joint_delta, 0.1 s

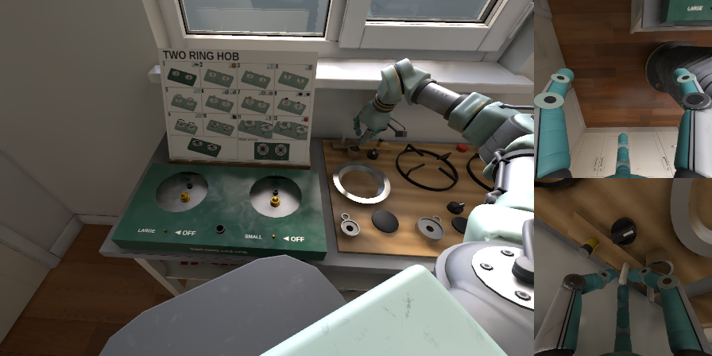R joints 64 72 -64 79 -134 90 90, 515 -593 65, 26 -14 -96, 35 94 -5, 19, tips 0 -19 146, 15 8 145, -15 9 145. L joints 125 64 -104 106 -117 129 -94, 419 369 286, 0 0 -100, 0 -100 0, 142, tips 0 82 147, 71 -41 147, -71 -41 147. Torso joints 305. Base. Head -25 49. Camera 96 -34 557, 59 -28 -75, -43 -90 0

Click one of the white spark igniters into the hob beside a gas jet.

R492498501498501490505508t500497501i504502501m496502501 B500500500
